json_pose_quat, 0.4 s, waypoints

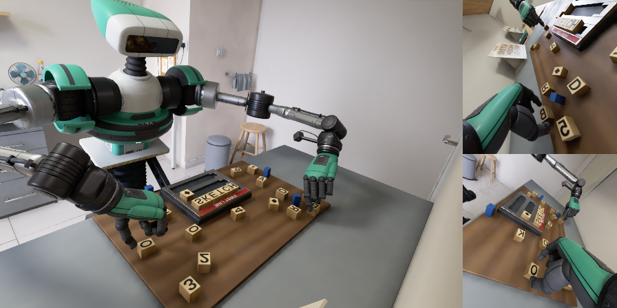R 535 -225 53, 1 9 -100, 14 99 9, 23, tips 15 21 125, 15 74 126, 7 44 74, -10 40 66, -21 39 60. L 690 191 42, 27 -5 -96, -8 99 -8, 23, tips 15 -21 124, 15 -74 126, 6 -43 74, -10 -40 66, -21 -39 60. Base. Camera 910 -423 429, -60 68 -41, 71 69 10
{"right": {"position": [0.535, -0.225, 0.053], "rotation": [0.001, 0.071, 0.997, 0.043], "gripper": 0.023, "thumb": [0.015, 0.021, 0.125], "index": [0.015, 0.074, 0.126], "middle": [0.007, 0.044, 0.074], "ring": [-0.010, 0.040, 0.066], "little": [-0.021, 0.039, 0.060]}, "left": {"position": [0.690, 0.191, 0.042], "rotation": [0.133, -0.044, 0.990, -0.033], "gripper": 0.023, "thumb": [0.015, -0.021, 0.124], "index": [0.015, -0.074, 0.126], "middle": [0.006, -0.043, 0.074], "ring": [-0.010, -0.040, 0.066], "little": [-0.021, -0.039, 0.060]}, "base": [0.000, 0.000, 0.000]}

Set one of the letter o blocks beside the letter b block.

{"right": {"little": [-0.021, 0.039, 0.059]}, "left": {"position": [0.691, 0.191, 0.036], "gripper": 0.012, "thumb": [0.014, -0.028, 0.124], "index": [0.015, -0.065, 0.126], "little": [-0.022, -0.039, 0.059]}}
